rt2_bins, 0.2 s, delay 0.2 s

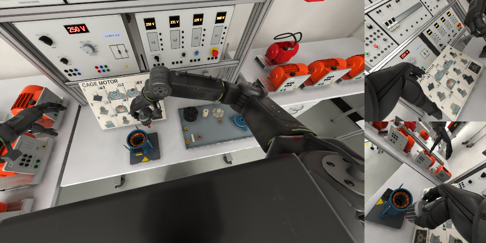R 418 88 291, 1 -1 -100, 25 97 -1, 37, tips 13 14 105, 20 64 105, 4 63 105, -8 34 48, -18 34 44. L 430 382 337, 38 -18 -91, -82 38 -42, 81, tips 13 10 103, 18 -89 104, 3 -90 105, -11 -90 102, -24 -88 86. Base. Camera 119 -12 719, 49 -10 -87, -20 -98 0

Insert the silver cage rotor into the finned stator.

0 123 144 126 128 128 141 185 128 128 128 128 128 128 129 128 129 128 128 128 128 128 128 128 128 128 128 128 128 0 128 128 128 128 128 128 128 128 128 128 128 128 128 128 128 128 128 128
